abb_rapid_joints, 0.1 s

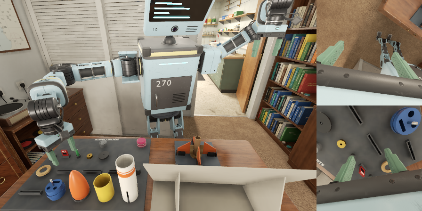R joints 107 81 -103 91 -89 82 -45, 407 -547 94, 0 1 -100, 83 -56 0, 68. L joints 3 118 42 106 -53 109 -145, 316 392 421, 0 0 -100, 0 -100 0, 110. Torso joints 500. Base. Camera 910 -275 521, -87 20 -45, 23 97 -2
T_ROB_R: MoveAbsJ [106.8,80.5,-102.7,91.3,-89.0,82.2,-45.3], vmax, fine, tool0;
T_ROB_R: g_MoveTo 68.4;
T_ROB_L: MoveAbsJ [2.7,118.3,42.0,105.6,-52.5,108.7,-145.1], vmax, fine, tool0;
T_ROB_L: g_MoveTo 110.0;
Set_torso [500.4];
Set_base [0.0,0.0,0.0];

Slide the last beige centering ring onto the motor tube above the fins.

T_ROB_R: MoveAbsJ [104.8,81.6,-101.8,81.8,-88.4,81.5,-54.3], vmax, fine, tool0;
Set_base [0.1,0.0,0.0];
